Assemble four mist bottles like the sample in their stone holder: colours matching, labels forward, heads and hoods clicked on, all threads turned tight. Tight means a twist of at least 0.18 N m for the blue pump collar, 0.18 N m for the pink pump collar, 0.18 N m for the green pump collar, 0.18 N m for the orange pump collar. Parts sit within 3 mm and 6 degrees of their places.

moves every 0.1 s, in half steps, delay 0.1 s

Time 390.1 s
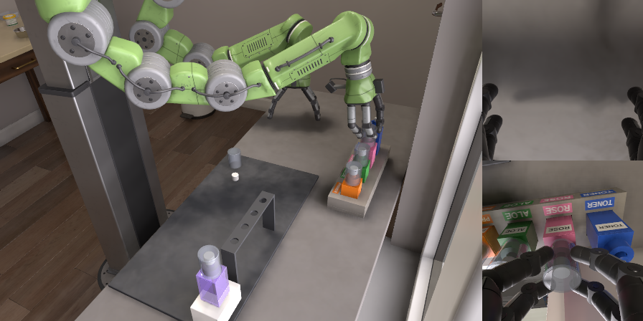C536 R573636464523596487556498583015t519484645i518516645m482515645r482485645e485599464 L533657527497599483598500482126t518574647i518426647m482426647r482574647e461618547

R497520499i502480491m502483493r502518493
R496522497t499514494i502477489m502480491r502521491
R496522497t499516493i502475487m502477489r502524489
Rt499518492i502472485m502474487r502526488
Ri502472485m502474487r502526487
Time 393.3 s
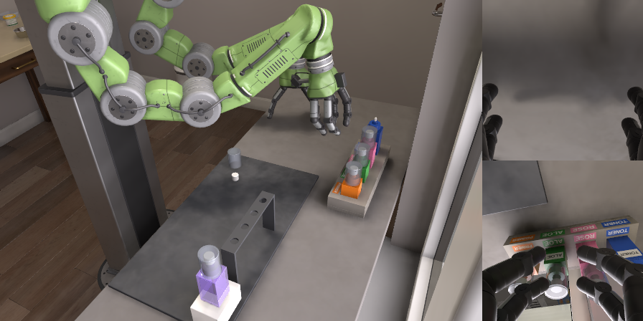C536 R548630463525596485561497580028t518477646i518521646m482521645r482478646e469608464 L533657527497598483598500482126t518574647i518426647m482426647r482574647e461618547

R394526500496512502500t500500501i500502501m500502501r500498501
R394526500496512502500r500499500
R394528498496512500500
R394530498496512500500
R394532498496512502500
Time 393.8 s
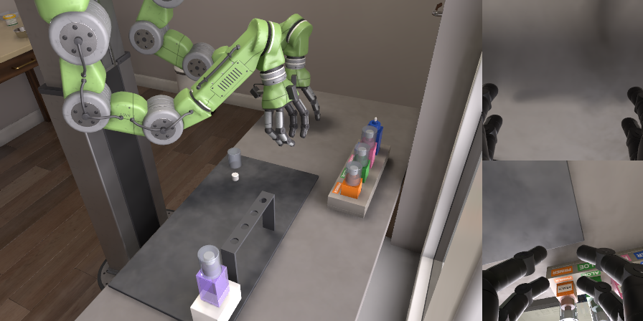C536 R521637463525595479568498573029t518477647i518523646m482523646r482477646e445618462 L533657527497598483598500482126t518574647i518426647m482426647r482574647e461618547

R396534499498510501500
R398538498498510501500
R400544497496510502500
R408548495496508502500
R429550493498506501500
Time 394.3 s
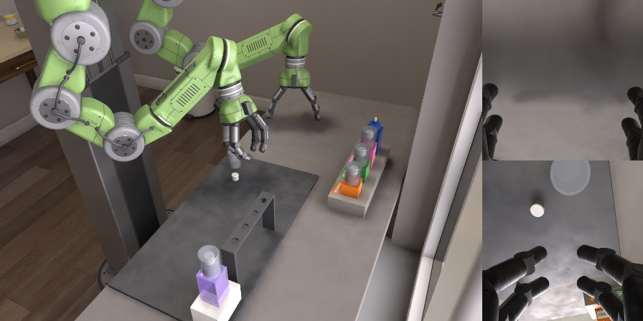C536 R496646462524594475574499567029t518477647i518523646m482523646r482477646e420626458 L533657527497598483598500482126t518574647i518426647m482426647r482574647e462618547

R454548494499504503500
R478530496
hold
hold
hold
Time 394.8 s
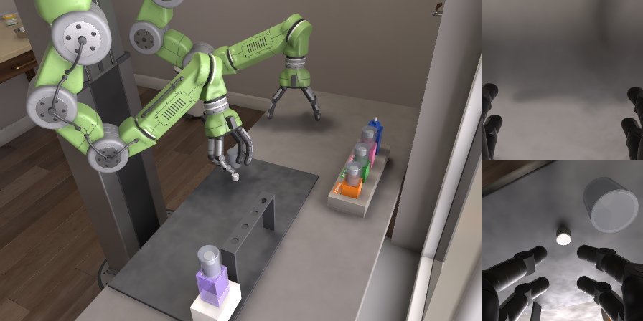C536 R488654461523594474576500566029t518477647i518523646m482523646r482477646e410632454 L533657527497599483598500482126t518574647i518426647m482426647r482574647e462618547

R497500499
hold
R500510500
R504528498e492510497
R504540495
R502538495
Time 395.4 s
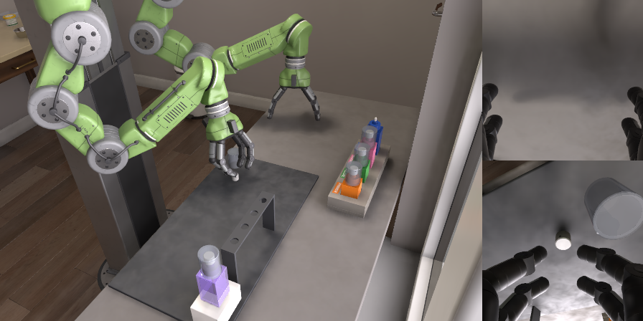C536 R488658461522594474576500565029t518477647i518523647m482523646r482477646e409633454 L533657527497599483598500482126t518574647i518426647m482426647r482574647e462618547

R501526497
hold
R500502500
hold
Rt500506500i500495500m500496500r500504500
hold
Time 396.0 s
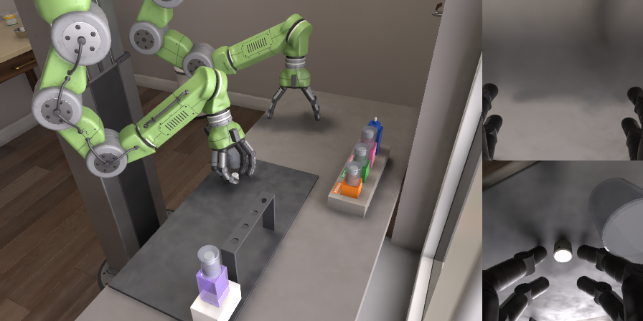C536 R489663460522594474576500565029t518477647i518523647m482523646r482477646e408635454 L533657527497599483598500482126t518574647i518426647m482426647r482574647e462618547

Rt500506500i500495500m500496500r500504500
Rt500506500i500495500m500496500r500504500
Rt500506500i500495500m500496500r500504500
Rt500503499i500498500m500496500r500504500
Rt500500499i500500499m500496500r500504500
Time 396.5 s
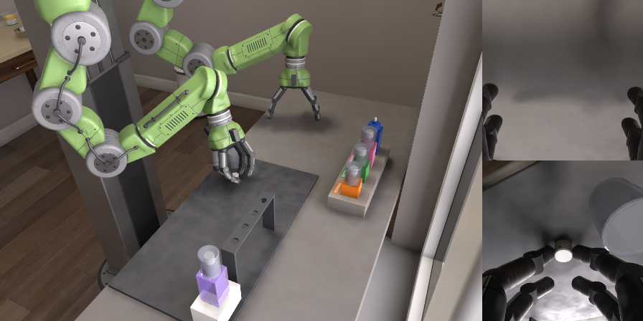C536 R489662460522594474576500565015t518486647i518517647m482517646r482483646e408635454 L533657527497599483598500482126t518574647i518426647m482426647r482574647e462618547

Ri500500499m500496500r500504500
Rm500496500r500504500
Rt500504499i500494499m500496499r500504499
Rt500513495i500482493m500485493r500515493
Rt500520490i500471486m500475486r500525486
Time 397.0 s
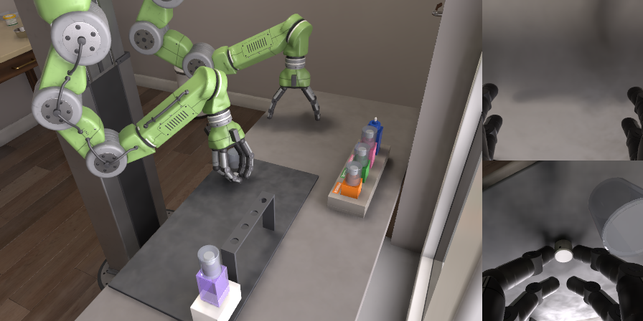C536 R489663460522594474576500565015t518486646i518517647m482511646r482489646e408635454 L533657527497599483598500482126t518574647i518426647m482426647r482574647e462618547

Rt500522489i500469483m500475485r500525485
Rt500522489i500468483
Rm500478487
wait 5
R498500501
hold
hold
hold
R502478504
